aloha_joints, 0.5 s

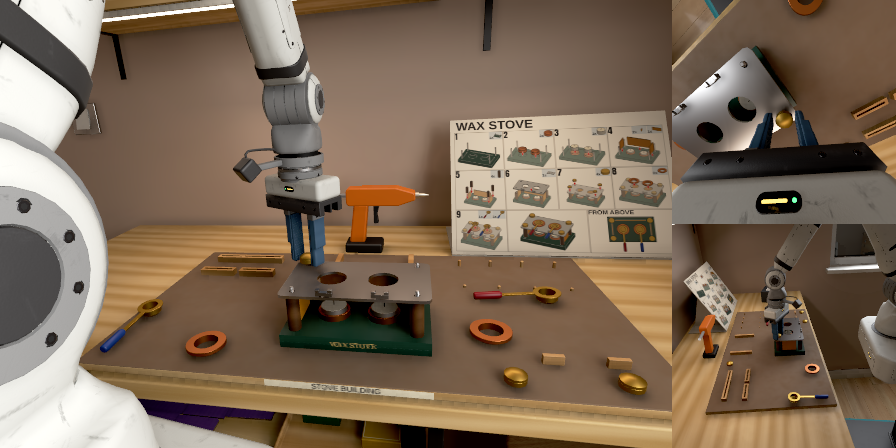R joints -5 27 120 0 33 -154, 506 35 105, 0 0 -100, 37 93 0, 31. Torso joints 587. Base. Camera -13 -204 329, 90 33 -30, 32 -94 -6
[-0.079, 0.466, 2.096, -0.004, 0.579, -2.682, 0.28, 0.587, 0.000, 0.000, 0.000]

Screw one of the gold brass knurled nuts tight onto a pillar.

[-0.079, 0.466, 2.095, -0.005, 0.581, -2.883, 0.00, 0.587, 0.000, 0.000, 0.000]
